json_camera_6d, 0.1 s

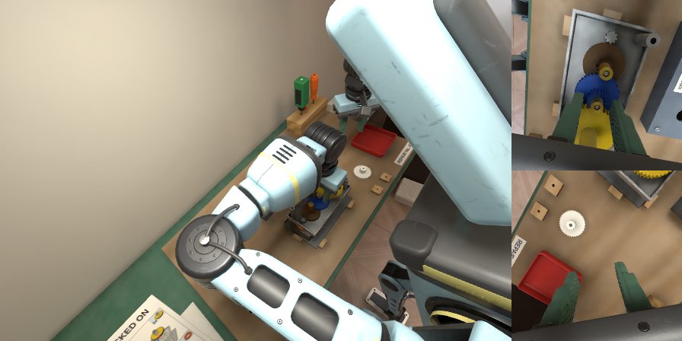R 291 -125 704, 17 61 77, -98 22 5, 44. L 179 66 652, 17 60 78, -73 -45 51, 32. Base. Camera 706, -17 -61 -78
{"right": {"position": [0.291, -0.125, 0.704], "rotation": [0.140, 0.763, -0.631, -0.975, 0.217, 0.047], "gripper": 0.044}, "left": {"position": [0.179, 0.066, 0.652], "rotation": [-0.661, 0.654, -0.367, -0.731, -0.454, 0.509], "gripper": 0.032}, "base": [0.000, 0.000, 0.000]}

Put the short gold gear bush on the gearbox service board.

{"right": {"position": [0.291, -0.125, 0.704], "rotation": [0.140, 0.763, -0.631, -0.975, 0.217, 0.047], "gripper": 0.044}, "left": {"position": [0.179, 0.066, 0.651], "rotation": [-0.661, 0.655, -0.366, -0.731, -0.454, 0.509], "gripper": 0.000}, "base": [0.000, 0.000, 0.000]}
